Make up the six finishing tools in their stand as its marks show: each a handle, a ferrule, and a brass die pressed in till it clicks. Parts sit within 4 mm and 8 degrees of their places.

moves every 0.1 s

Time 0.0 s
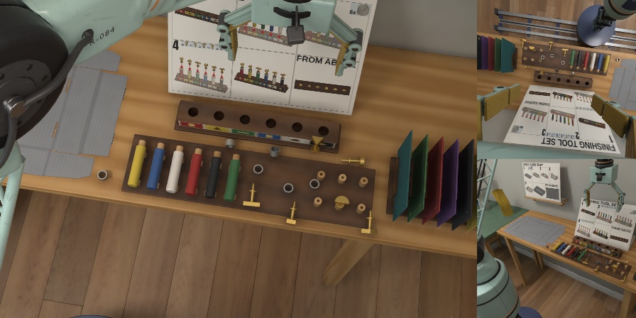C569 R517736389500600500401500517176e444598313

hold
B500503499
B500512496
B500524492
B500536488
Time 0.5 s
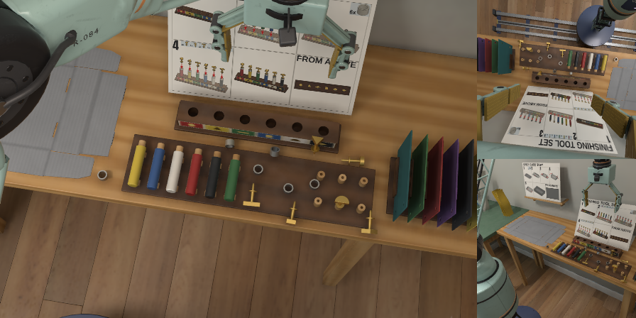C569 R513736388499600500402499518176e441598313

B499546484
B498554481
B498559480
B497561479
B495560479
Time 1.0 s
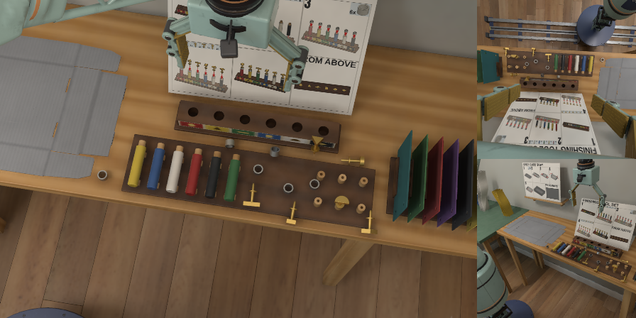C569 R493736383500600500403500525176e416598313

B495557480
B495551482
B495543485
B496534488
B497523492
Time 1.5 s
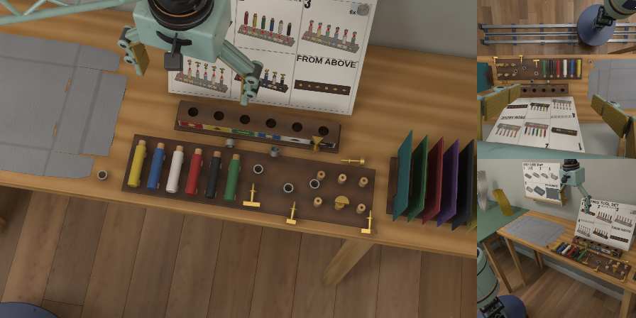C569 R476736378500600500405500531176e394598313

B498511496
hold
hold
hold
hold
hold
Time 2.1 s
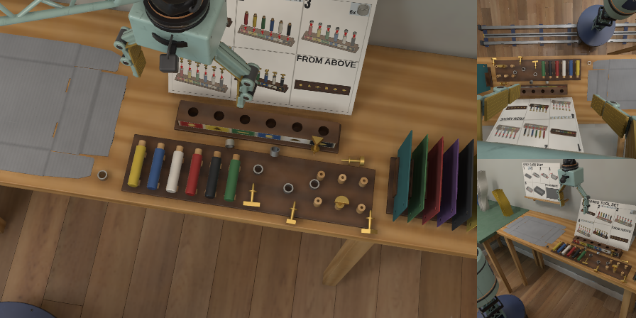C569 R475736377500600500405500531176e392598313

R500502499500500500460
R499506498499500501460
R499517497497500502460
R499529496495499502460
R499542494492498503460
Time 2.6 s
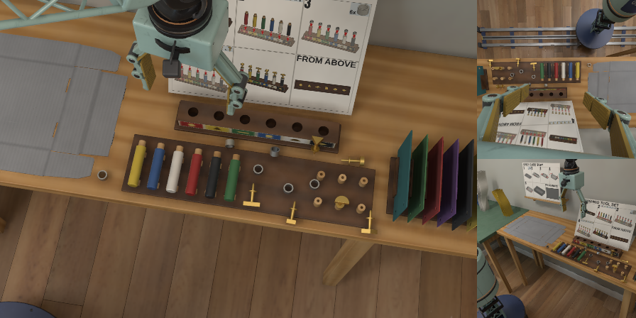C569 R475743376498600496405499531136e395601316

R498551492489497503460
R498559492487495502460
R497562491486494501460
R497562491486494501460
R497561491487494501460
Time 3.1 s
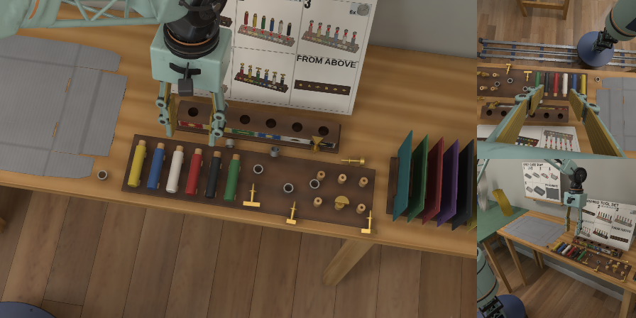C569 R474774371494596473403500523064e409619334

R497555492489495501465
R498547493491496500500
R499536494494497500500
R499525496497498500500
R499514497499499500500
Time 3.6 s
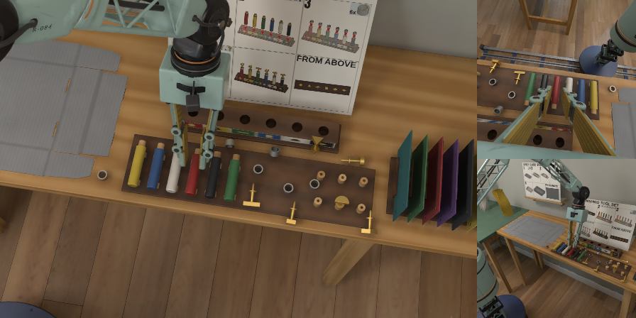C569 R473798368493591459401500516029e418635347

R499508499
R500504499
R500501500
R500500500500500500500
hold
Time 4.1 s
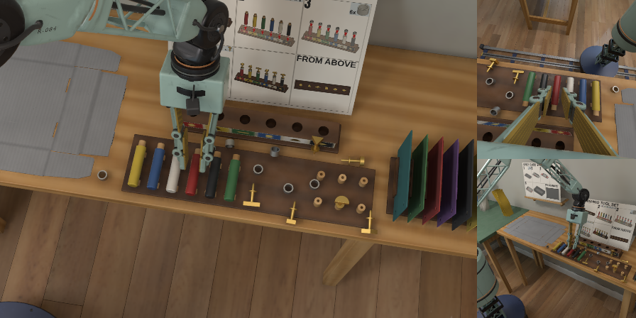C569 R472800367493591458401500516029e419637348

hold
R500505499
R500509498
R500513498
R500513498
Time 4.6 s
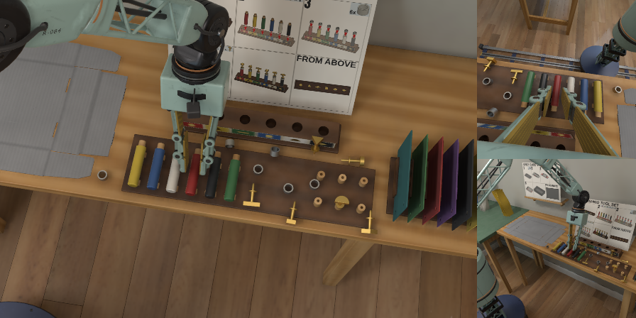C569 R472803367493591458401500516029e420639349

R500511498
R499507498
R499503498
hold
hold
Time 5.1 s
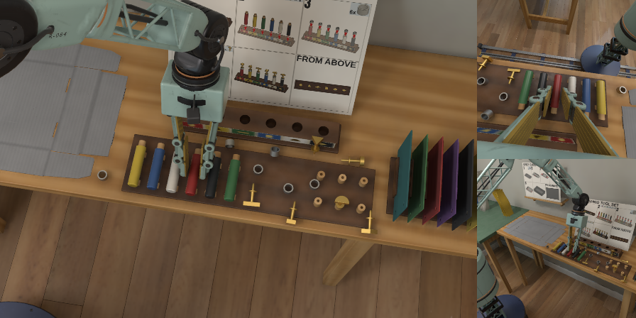C569 R472807366493591458401500516029e421640349

hold
R500501500500500500471
hold
hold
hold
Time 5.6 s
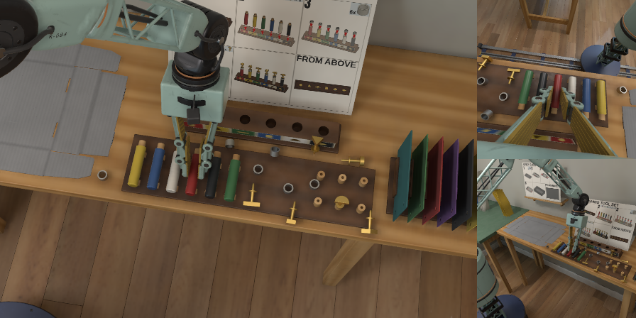C569 R472807366493591458401500516021e422640349

hold
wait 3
R500494500
R500488501501500499500
R500483501504498495500
R501481502509495490500
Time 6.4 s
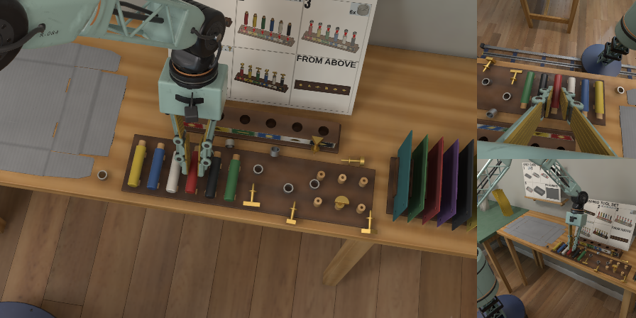C569 R472803366496592460401502515020e419636347

R501479503514492486500
R500479505518491484500
R499480507522492485500
R499482509524493488500
R499486511526493492500
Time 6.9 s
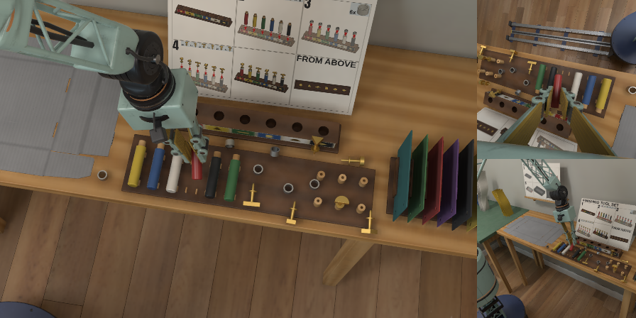C569 R473793369526596494404526506020e403613331

R498489512527494495500
R498491513527495497500
R498494514527496498500
R496501514527497499500
R498500516528497500500
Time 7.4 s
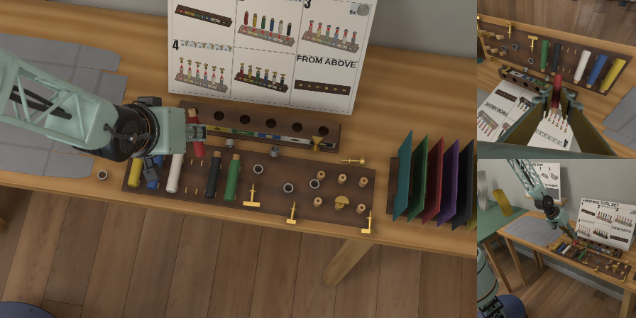C569 R472788377532586539405530512020e406607317

R497500516529497503500
R498501518530496506500
R498501518530496508500
R499502517528495509500
R499503516525495509500
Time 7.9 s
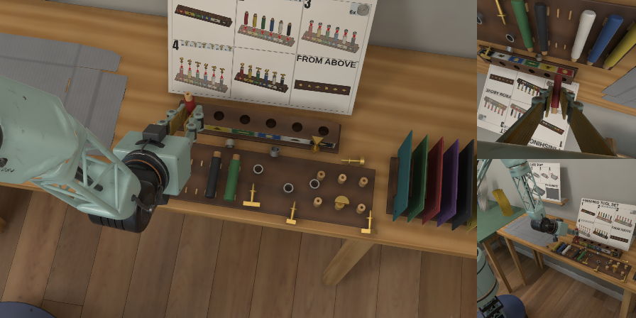C569 R470788387523560577403513519020e428622311

R500504514520496508500
R500506511515497506500
R500507506510498503500
R501506502506499501500
hold
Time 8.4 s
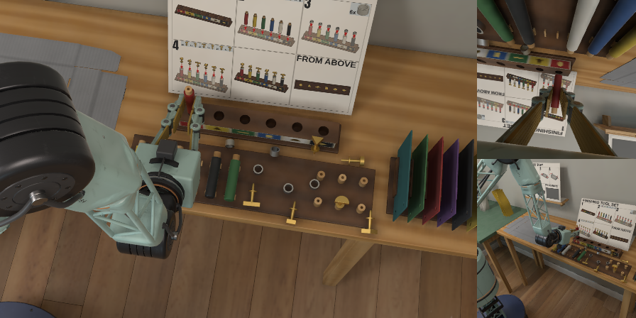C569 R470790392515542589401501516020e443637311

hold
R500500500
hold
hold
R500502500
R500504501
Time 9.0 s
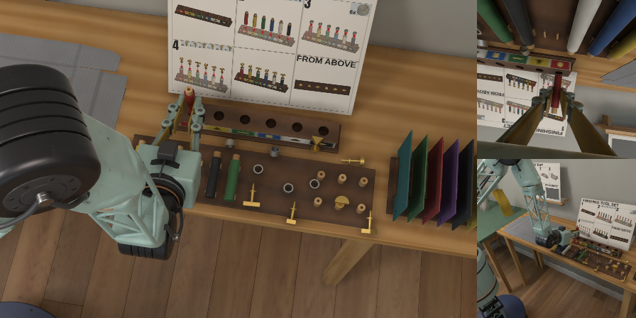C569 R470791392515542590401500516020e444638311

R500508501
R500511500
R500512500
R500513500
R500512500
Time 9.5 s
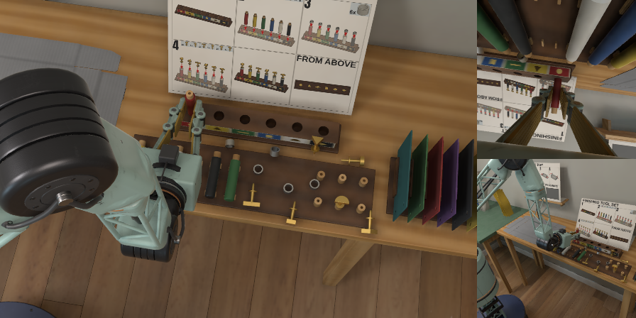C569 R470796392515542590401500516020e448643312

R501511500
R500507500
hold
R500500499499500500500
hold
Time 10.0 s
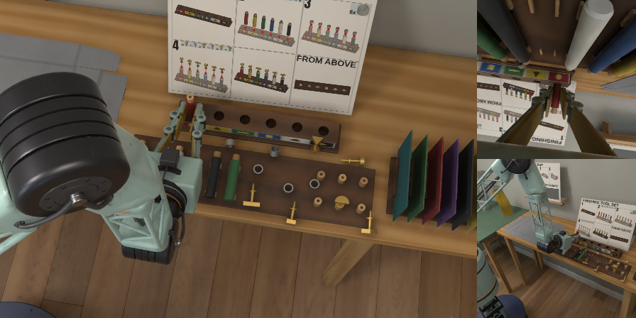C569 R470799392515542590401500516020e450646313

R500500500
R500500500500500500510
R500500500500500500508
hold
hold
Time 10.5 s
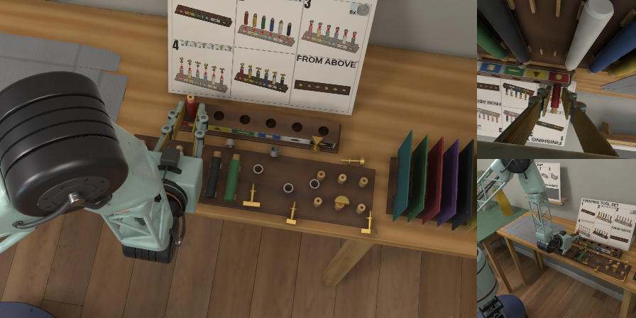C569 R470799392515542589401500516030e449646313

hold
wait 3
R499497496
R498493491
R496490486496501499500
R492491484490501497500
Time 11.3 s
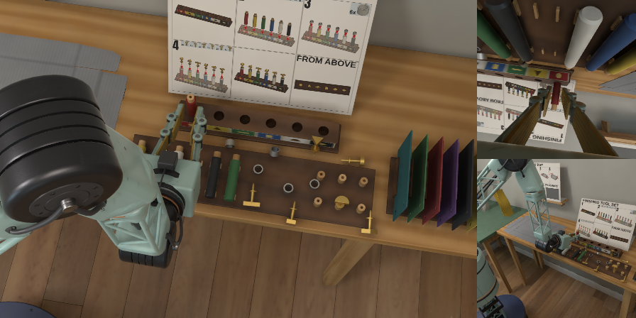C569 R469797388516544588401501517029e447642310

R488493486482501495500
R486497488475501494500
R484500492471501493500
R484500492469501493500
R485500493469501495500
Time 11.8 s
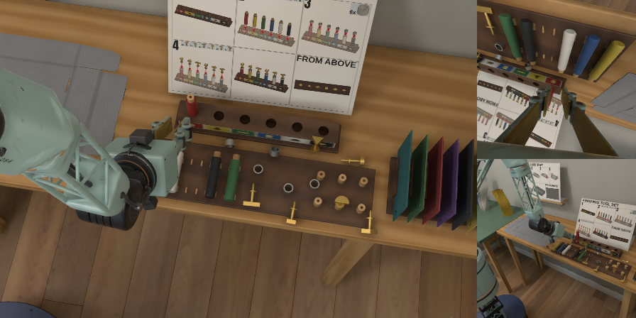C569 R462796382523573564403519513029e422618316

R486499493470502497500
R487500494470502500500
R485500494471503502500
R487500494472504502500
R487499495472504502500
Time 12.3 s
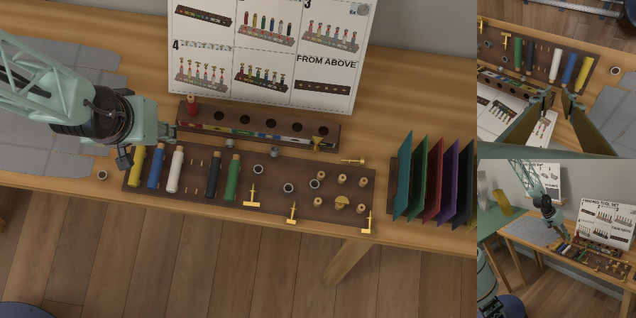C569 R454796378524595522403523505029e399608328

R488498495472505504500
R487499494473507506500
R485502494474508508500
R484504494476508511500
R484504494479509512500
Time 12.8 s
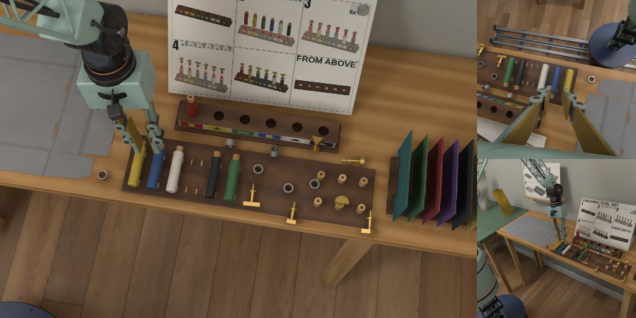C569 R447796375510597476401512508029e396617345

R486505494484508511500
R488506495488505510500
R492507496493503507500
R497508498
R499504498499501501500
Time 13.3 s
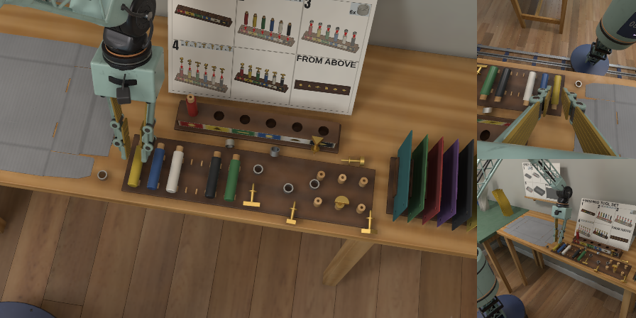C569 R441799373494591459401500516029e402628354

hold
hold
R500501500
R500505499
R500508498
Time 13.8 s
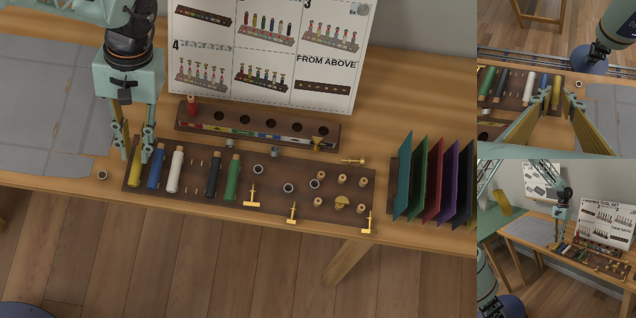C569 R441801372493591458401500516029e403629354

R500511497
R499513497
R499511498
R500507498
R500503499
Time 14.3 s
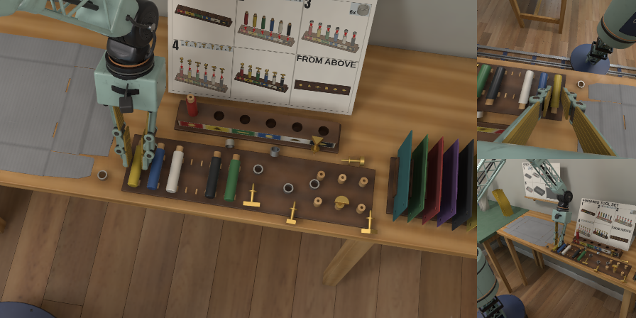C569 R441806371493591458401500516029e405632356

hold
hold
hold
R500501500500500500471
hold
R500500500
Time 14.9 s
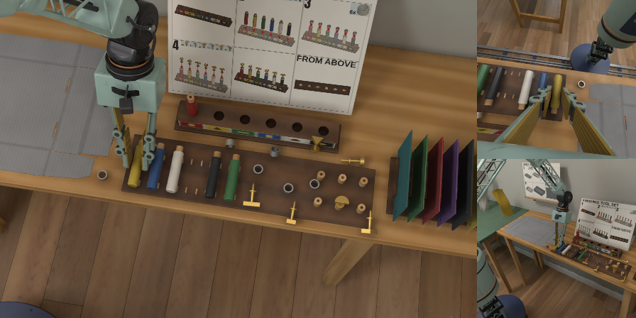C569 R441807371493591458401500516025e405632356

hold
hold
hold
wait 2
R500494500
R501486500501500499500
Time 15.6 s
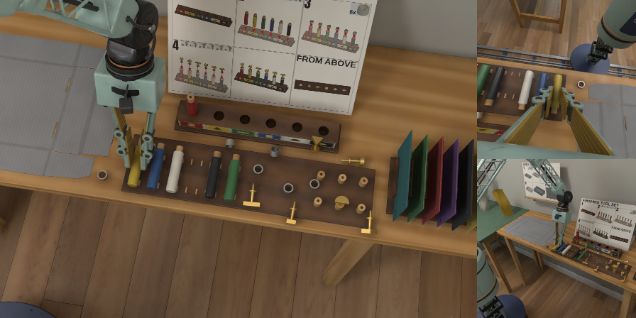C569 R441806371493591458401500516020e405631356

R503478501505498495500
R507474503510495490500
R514473506515493486500
R520476509519493484500
R523479510523493486500
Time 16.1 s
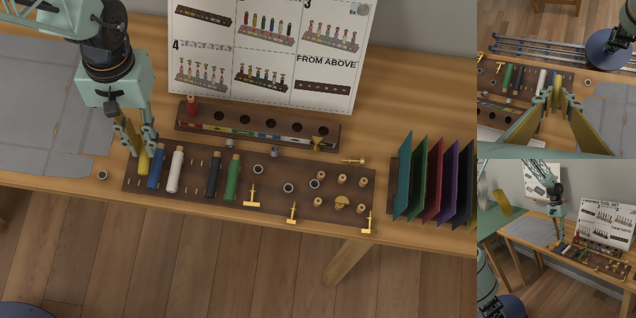C569 R447793373514597478402516509020e393613342

R524482511525493488500
R524485510527495491500
R523489511528496495500
R524490511528496496500
R527491511528496496500
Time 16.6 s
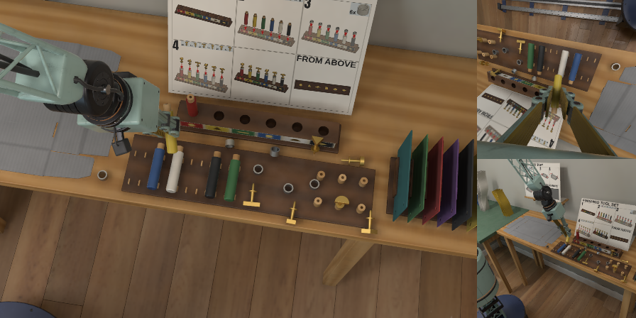C569 R460785379529592525404527511020e394603322

R526493511529497498500
R527493511530497500500
R528496512530497502500
R528498512530497504500
R528502511529496506500
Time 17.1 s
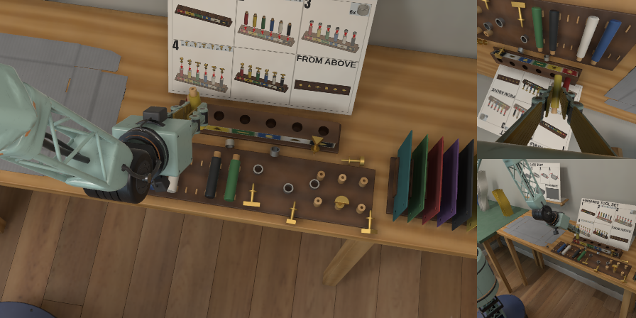C569 R474782386527569567404519519020e417613311

R526506510526495507500
R521512508522496507500
R515517504517497506500
R509517502511498504500
R505514500507499503500
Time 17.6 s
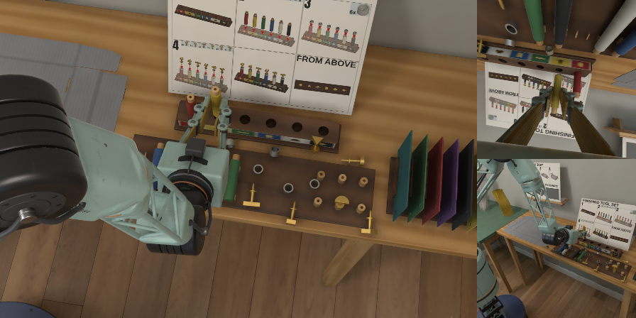C569 R484788390515545588401502516020e444635305

R501508500
R501504499501500500500
R500501500
hold
hold
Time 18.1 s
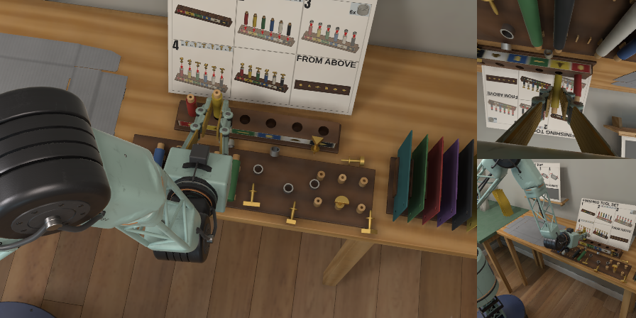C569 R484790390514543589401500516020e447639305

hold
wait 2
R500502500
R500504500
R501508500
R500511500
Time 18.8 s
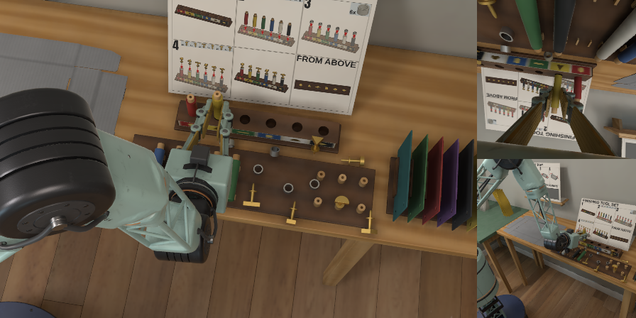C569 R484793390514543589401500516020e448640306

R500513500
R500512500
R500512500
R500511500
R500507500
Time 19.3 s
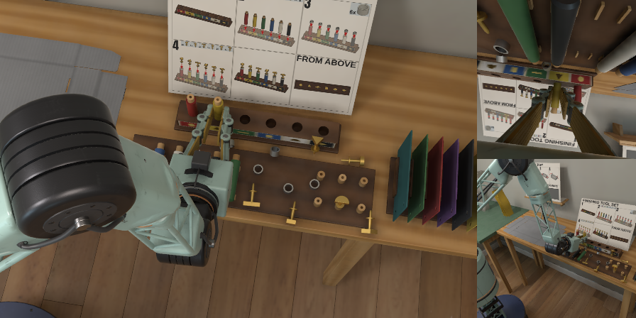C569 R484799390514543589401500516020e452646307

hold
hold
hold
R500500500500500500510
R500500500500500500508
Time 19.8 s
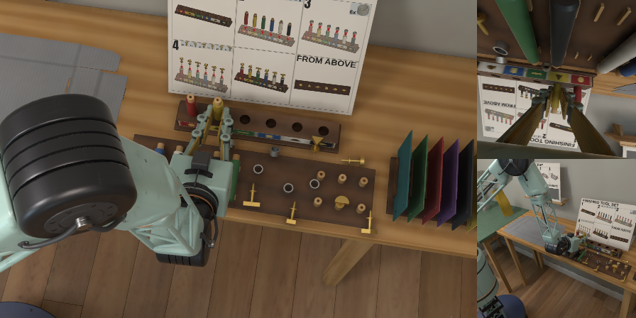C569 R484799390514543589401500516023e452647307

hold
hold
hold
hold
R499496495
R498492489499500500500
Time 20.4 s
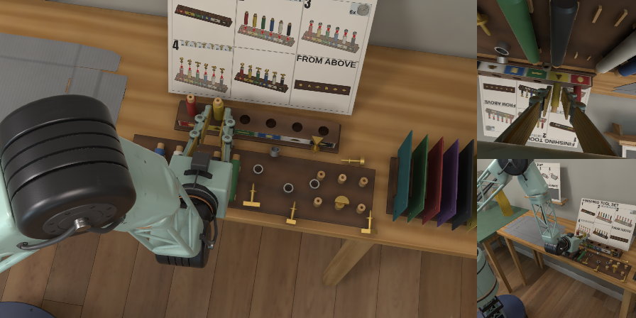C569 R484798388515543589401500516029e452646307

R498488483494501498500
R498487482488502495500
R498486482482503492500
R499488483476503490500
R499490485472503490500
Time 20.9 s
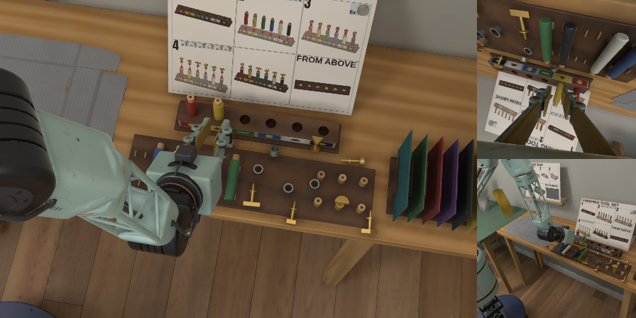C569 R483792379525563573403518517029e437627304

R500490485469503490500
R502491485469503492500
R502490485469504495500
R505491486470505497500
R507492489471505499500
